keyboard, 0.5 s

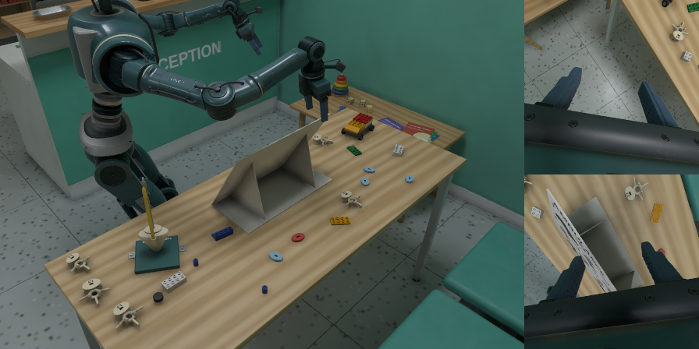R 170 668 1237, 15 99 7, 44 0 -90, 78. L -13 702 1863, 53 85 -3, -4 -1 -100, 78. Base. Camera 1006, 0 59 80, 100 0 0

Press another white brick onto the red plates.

B -94 -41 -4.6
